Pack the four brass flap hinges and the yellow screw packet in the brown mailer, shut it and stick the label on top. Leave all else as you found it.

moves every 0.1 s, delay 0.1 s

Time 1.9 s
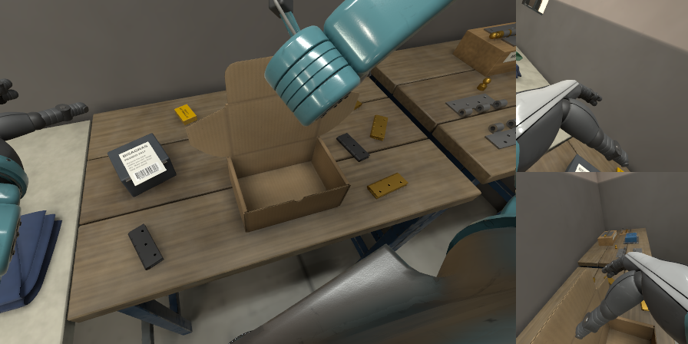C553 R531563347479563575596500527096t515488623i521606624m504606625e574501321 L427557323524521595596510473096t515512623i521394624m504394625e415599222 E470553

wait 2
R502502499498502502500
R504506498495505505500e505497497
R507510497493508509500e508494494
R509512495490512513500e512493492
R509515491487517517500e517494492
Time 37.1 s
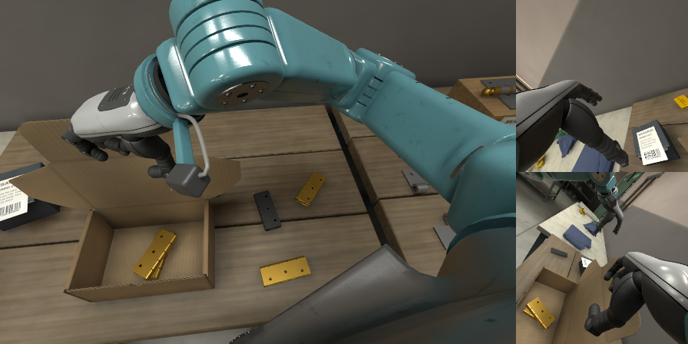C553 R464563299478597510405476519034t516513609i515580610m507544574e548557330 L384559298477591535560542432096t515512623i521394624m504394625e381563208 E470553

R529479538504501503500
R530491542504502502500
R530503544504502502500
R528514544503503502500
R526522543503504501500
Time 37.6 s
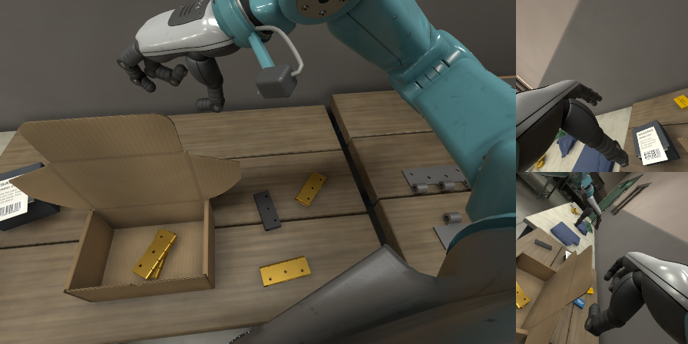C553 R479554319473595517406470518034t515513609i515580610m507544574e571554330 L384559298477591535560542432096t515512623i521394624m504394625e381563208 E470553

R524528541503505501500
R522532539503505501500
R520535536502505501500
R519538534502506500500
R518541533502507500500
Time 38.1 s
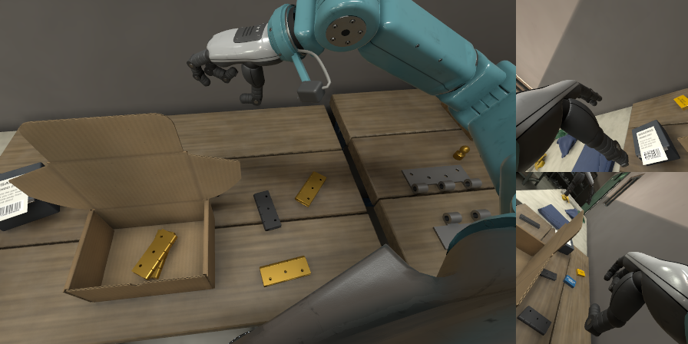C553 R491568340473593524409467524034t515513609i515580610m507544574e593559320 L384559298477591535560542432096t515512623i521394624m504394625e381563208 E470553

R517542531503507500500
R516543529503508500500
R514544528503509500500
R514544527503509500500
R513543525503510500500
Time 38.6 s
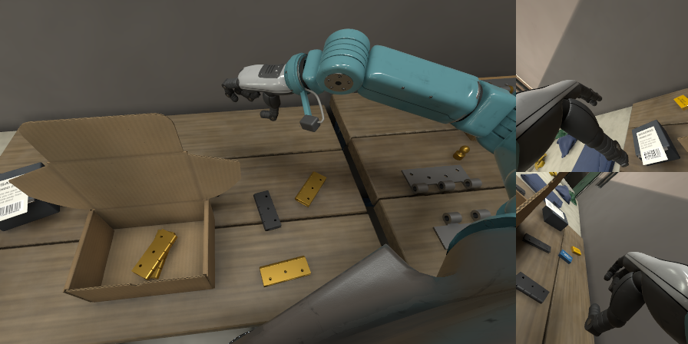C553 R500590356477592531412466534034t515513609i515580610m507544574e601564312 L384558298477591535560542432096t515512623i521394624m504394625e381563209 E470553

R511538521503510500500
R508528516502508500500
R506517510502505500500
R503507504501503500500
hold
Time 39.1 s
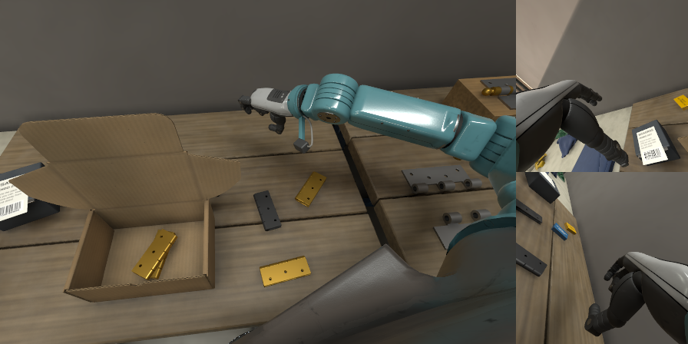C553 R506608367482591538418464545034t515513609i515580610m507544574e601572308 L384559298477591535560542432096t515512623i521394624m504394625e381563208 E470553

hold
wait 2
B500501499
B500506493
B500515482
R499500500 B500526468
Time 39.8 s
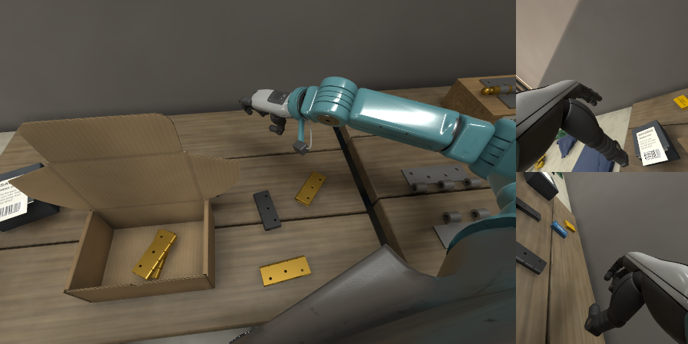C553 R506608366482591538419464546034t515513609i515580610m507544574e601572308 L384558298476591535560542432096t515512623i521394624m504394625e381563208 E470553

B501537455
B501545445
B502552437
B502556431
B503559426
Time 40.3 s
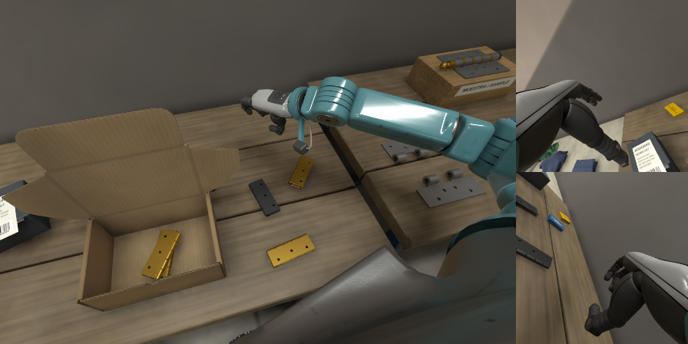C553 R506608367482591538419464546034t515513609i515580610m507544574e601572308 L384558298476591535560542432096t515512623i521394624m504394625e381563209 E470553

B503560425
B503559427
B503556431
B502551437
B502544446
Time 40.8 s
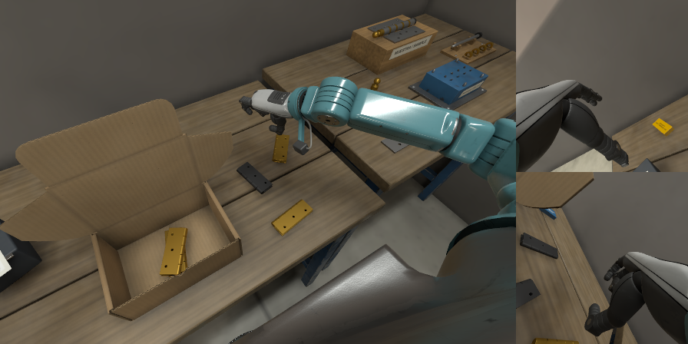C553 R506608367482591538419464546034t515513609i515580610m507544574e601572308 L384559298477591535560542432096t515512623i521394624m504394625e381563209 E470553

B501535456
B500525468
B500515481
hold
hold
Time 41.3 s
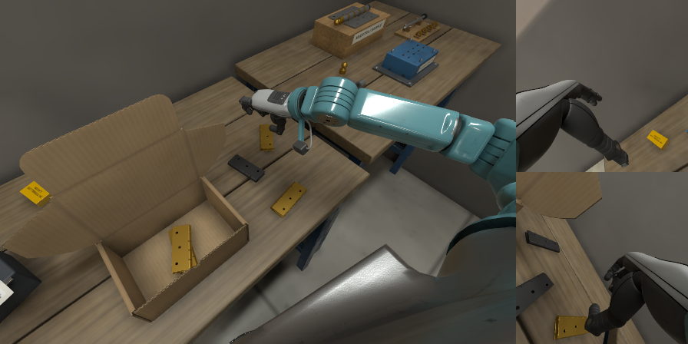C553 R506608367482591538419464546034t515513609i515580610m507544574e601572308 L385559298477591535560542432096t515512623i521394624m504394625e381563209 E470553

hold
hold
hold
hold
hold
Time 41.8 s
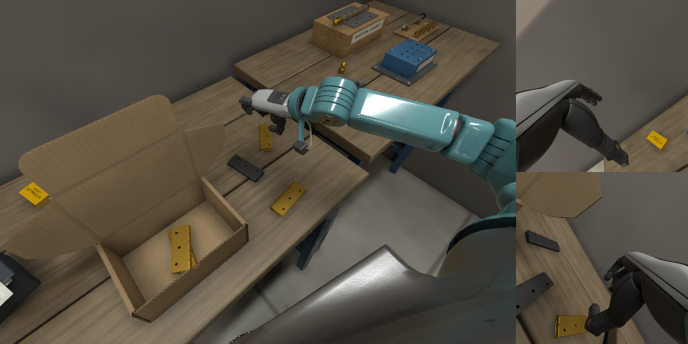C553 R506608367482591538419464546034t515513609i515580610m507544574e601572308 L385559298477591535560542432096t515512623i521394624m504394625e381563209 E470553

E504500
E522502
E552504
E586507
E614509
E630510
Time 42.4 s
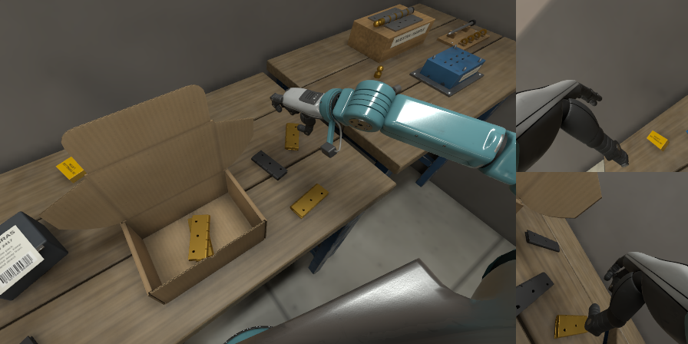C554 R531607364489591541428464560034t515513609i515580610m507544574e614572289 L399558319483591539546542422096t515512623i521394624m504394625e379563231 E481554

E630510
E616509
E588507
E552504
hold
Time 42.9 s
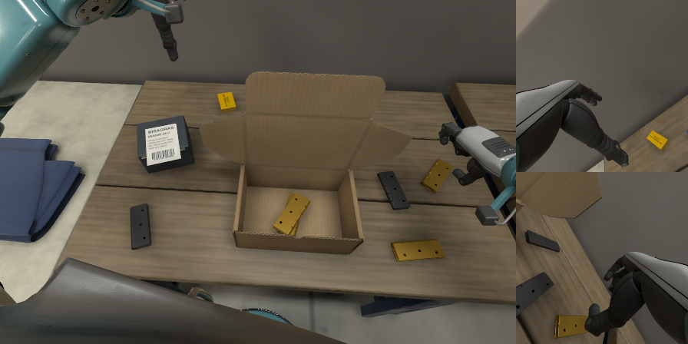C557 R607606321516591539479464591034t515513609i515580610m507544574e628571211 L475557365510591541490542410096t515512623i521394624m504394625e406562307 E518557

hold
hold
hold
hold
hold
R496504492
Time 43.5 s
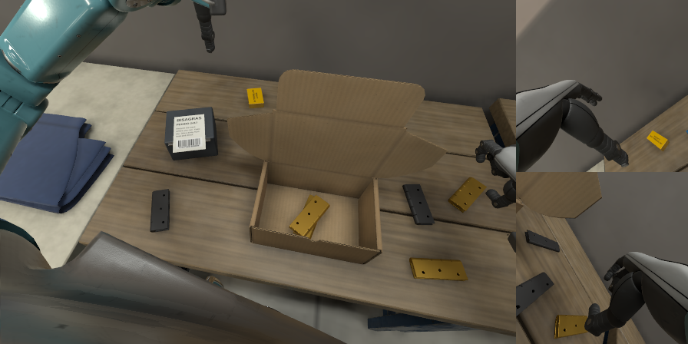C557 R615606312519591538487464592034t515513609i515580610m507544574e626571201 L486557367514591540482542411096t515512623i521394624m504394625e413562315 E523557

R492509483499501501500
R487514473497503502500
R484516468494504504500
R482518464491505506500
R482518462488506508500
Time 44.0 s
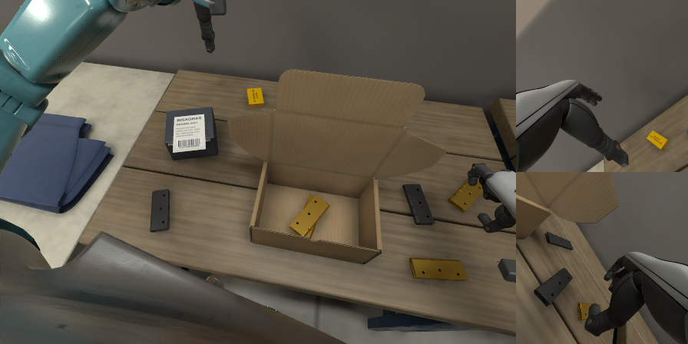C557 R609612300517593532492469595034t515513609i515580610m507544574e625570194 L486557367514591540482542411096t515512623i521394624m504394625e413562315 E523557

R481517461487506508500
R480516462487505508500
R480516464487503508500
R483515467488503507500
R488513477490502506500
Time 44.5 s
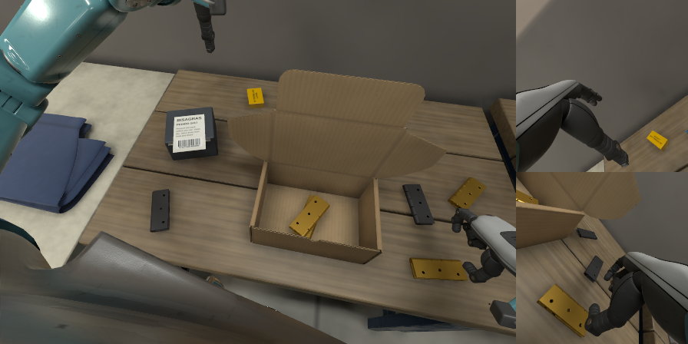C557 R598621280505599509504491600034t515513609i515580610m507544574e626566186 L486557367514591540482542411096t515512623i521394624m504394625e413562315 E523557

R493510487492501504500
R497506495
R499502499499500501500
hold
hold
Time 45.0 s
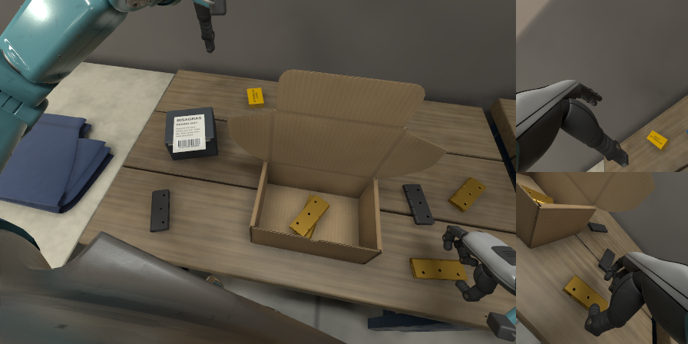C557 R595625274500600500506500600034t515513609i515580610m507544574e626565185 L486557367514591540482542411096t515512623i521394624m504394625e413562315 E523557

hold
hold
R501500501
hold
hold
R500500500
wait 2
R500510500
R500519499
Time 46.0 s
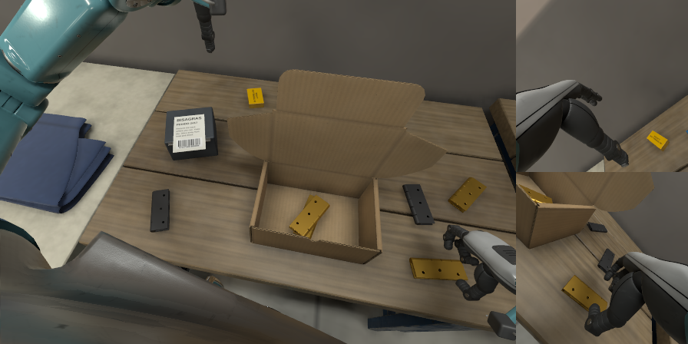C557 R596625274500600500506500600034t515513609i515580610m507544574e626565185 L486557367514591540482542411096t515512623i521394624m504394625e413562315 E523557

R499522499499501500500
R500520500
R500519500
R500516500
R500510500
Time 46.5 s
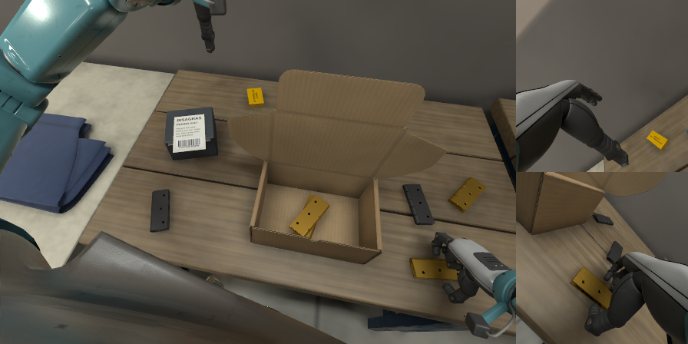C557 R595636274500600499507501600034t515513609i515580610m507544574e623571185 L486557367514591540482542411096t515512623i521394624m504394625e413562315 E523557

hold
hold
Rt501504498i501498498
Rt501509497i501492498
Rt502512497i502489498
Rt501510499i501490499
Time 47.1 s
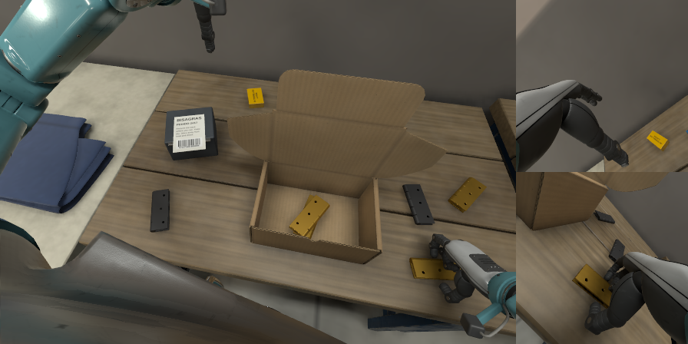C557 R596637274500600500506500600029t516517608i516577608m507544574e622572185 L486557367514591540482542411096t515512623i521394624m504394625e413562315 E523557

Rt500500499i501499498
Rt500505498i501494497m500500497
Rt501511496i502489494
Rt501512496i502488495m500500497
Rt501514496i502486495m500500497
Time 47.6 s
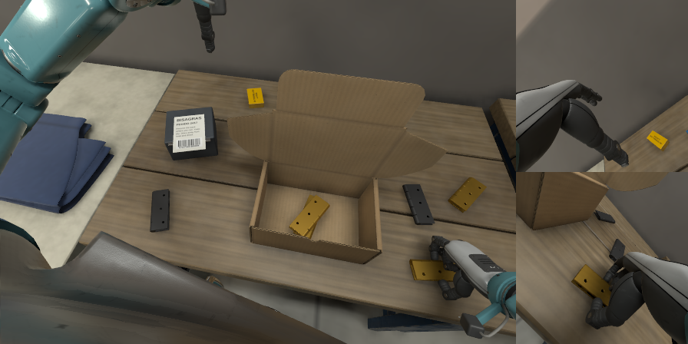C557 R596637274500600499506501600021t517522606i517572607m507544572e622572185 L486557367514591540482542411096t515512623i521394624m504394625e413562315 E523557

Rt501515496m500500497
Rm500500497
Rm500500497
hold
Rm500500497
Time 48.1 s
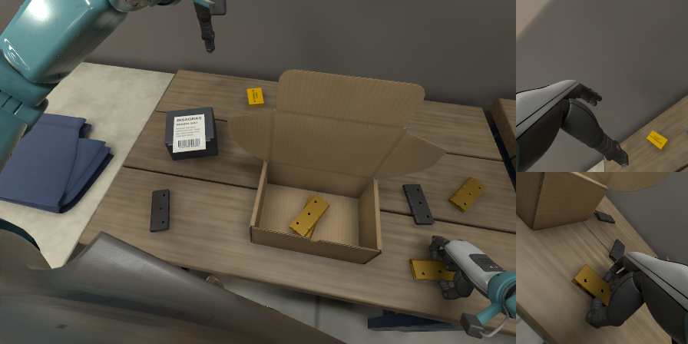C557 R595637274500600499506501600021t517522607i517572608m507544568e622572185 L486557367514591540482542411096t515512623i521394624m504394625e413562315 E523557

R499494500501499500500
R498484502501498501500m500500497
R492473508501495502500
R484465517501491503500
R475461522501488503500m500501499
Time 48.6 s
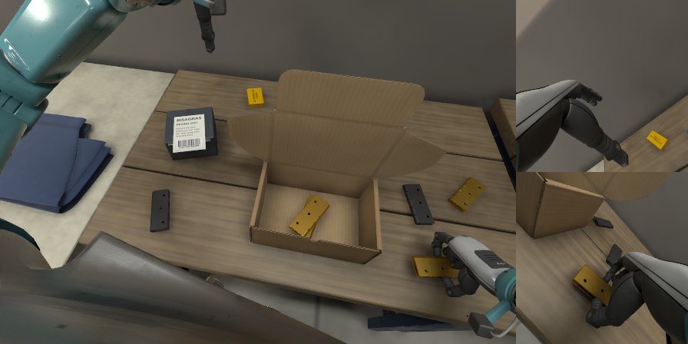C557 R594631276499600501503499600021t517522607i517572608m507544564e624569186 L486557367514591540482542411096t515512623i521394624m504394625e413562315 E523557

R468461523501487502500
R463462522501486501500
R459465520501486501500
R455469518501485501500
R451476516501485500500
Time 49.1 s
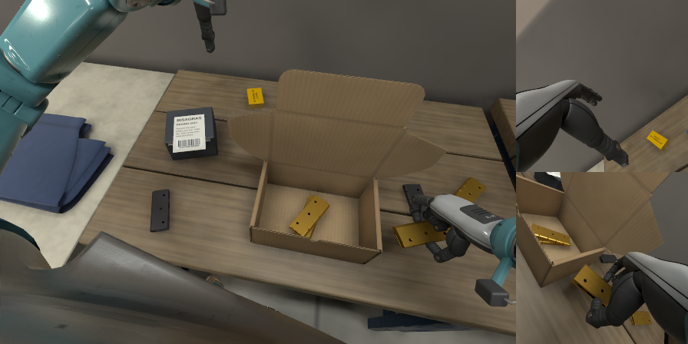C557 R577612287495600501480498598021t517522607i517572608m507545563e623575202 L486557367514591540482542411096t515512623i521394624m504394625e413562315 E523557

R448485516501486500500
R446496516501487499500
R448508517500488499500
R451519518500489499500
R456528517500491498500
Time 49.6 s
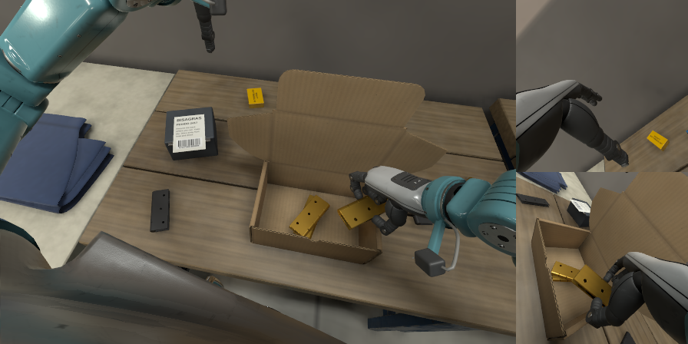C557 R551607296496600501456497590021t517522607i517572608m507545563e612585226 L486557367514591540482542411096t515512623i521394624m504394625e413562315 E523557

R463536516500493498500
R474537512500495498500
R486534507500497499500e488508502
R494527503
R499521500500500500500
